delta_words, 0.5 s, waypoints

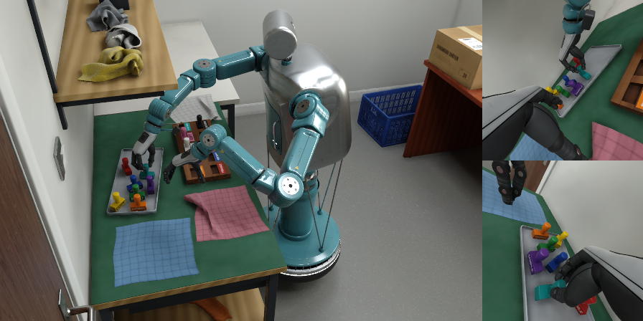R -347 1037 1310, 0 100 0, -69 0 -72, 14, tips 16 31 124, 22 58 125, 4 61 126. L -181 985 1172, 1 100 0, 100 -1 -9, 96, tips 15 12 123, 21 -106 124, 4 -106 125. Base. Camera 1901, 1 61 79, 100 -1 0

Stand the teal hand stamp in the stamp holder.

R right 2 up 73 away 9 cw 2 close 14t501514495i499492497m500493498 L right 0t500500500m500499500
